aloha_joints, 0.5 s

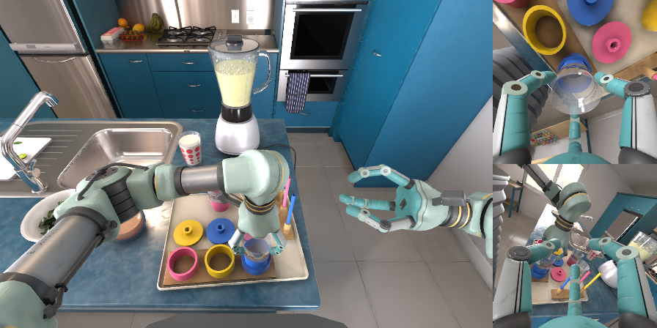R joints 4 48 5 117 151 -74 50, 394 -203 293, 21 98 0, 98 -21 0, 50, tips 0 -33 147, 29 16 146, -29 17 147. L joints 69 10 -79 108 118 -128 -40, 397 -27 115, 0 0 -100, 100 0 0, 68, tips 0 42 146, 37 -21 146, -37 -21 146. Torso joints 503. Base. Head 0 43. Camera 109 -3 643, 73 0 -68, 0 -100 0
[1.206, 0.169, -1.385, 1.877, 2.060, -2.241, -0.704, 0.48, 0.000, 0.042, 0.146, 0.037, -0.021, 0.146, -0.037, -0.021, 0.146, 0.078, 0.845, 0.093, 2.050, 2.631, -1.289, 0.870, 0.35, 0.000, -0.033, 0.147, 0.029, 0.016, 0.146, -0.029, 0.017, 0.147, 0.503, 0.000, 0.000, 0.000, 0.001, 0.750]

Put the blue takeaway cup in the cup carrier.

[1.192, 0.169, -1.386, 1.874, 2.041, -2.238, -0.711, 0.38, 0.000, 0.033, 0.145, 0.027, -0.016, 0.144, -0.027, -0.015, 0.144, 0.079, 0.844, 0.092, 2.049, 2.631, -1.289, 0.869, 0.35, 0.000, -0.034, 0.146, 0.029, 0.017, 0.147, -0.029, 0.017, 0.146, 0.503, 0.000, 0.000, 0.000, 0.001, 0.750]
